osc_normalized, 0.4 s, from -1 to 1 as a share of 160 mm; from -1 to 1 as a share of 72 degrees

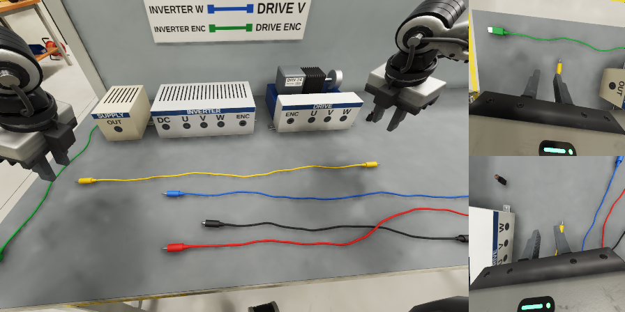R 419 -435 121, 9 -33 -94, -97 -26 0, 28. L 419 275 110, 9 33 -94, 97 -26 0, 28. Base. Head -11 46. Camera 119 -15 388, 68 -13 -72, -19 -98 0

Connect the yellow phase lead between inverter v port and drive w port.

[-0.041, 0.009, -0.071, 0.000, 0.000, -0.049, 0.49, 0.047, 0.010, -0.056, 0.000, 0.000, 0.021, 0.49, 0.000, 0.000, 0.000, 0.000, 0.000]
